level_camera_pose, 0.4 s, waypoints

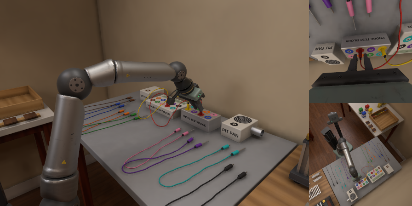R 180 369 862, 47 81 35, -60 0 80, 19. Base. Camera 469, -1 37 93, 100 3 0
R545592466547581535440500580019 B500500500

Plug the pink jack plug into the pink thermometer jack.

R536578458550577539419527551022
